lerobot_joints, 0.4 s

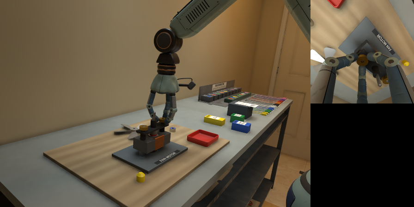R joints -11 23 102 -2 48 -93, 470 93 127, 0 0 -100, -27 96 0, 24, tips 0 -19 147, 18 10 148, -17 10 147. Torso joints 286. Base. Camera 44 697 353, 59 -77 -24, -78 -62 7
{"j1.pos": -11.2, "j2.pos": 22.5, "j3.pos": 102.1, "j4.pos": -2.1, "j5.pos": 48.3, "j6.pos": -93.3, "grip.pos": 17, "thumb_x.pos": 0.0, "thumb_y.pos": -19.5, "thumb_z.pos": 147.1, "index_x.pos": 17.6, "index_y.pos": 10.2, "index_z.pos": 147.6, "middle_x.pos": -17.3, "middle_y.pos": 9.9, "middle_z.pos": 146.7, "t1.pos": 286.2, "forward.pos": 0.0, "left.pos": 0.0, "turn_left.pos": 0.0}

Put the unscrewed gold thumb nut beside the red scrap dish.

{"j1.pos": -11.2, "j2.pos": 22.6, "j3.pos": 102.1, "j4.pos": -2.1, "j5.pos": 48.3, "j6.pos": -93.4, "grip.pos": 5, "thumb_x.pos": 0.0, "thumb_y.pos": -11.0, "thumb_z.pos": 143.1, "index_x.pos": 6.0, "index_y.pos": 3.2, "index_z.pos": 141.9, "middle_x.pos": -7.9, "middle_y.pos": 4.6, "middle_z.pos": 142.1, "t1.pos": 286.1, "forward.pos": 0.0, "left.pos": 0.0, "turn_left.pos": 0.0}
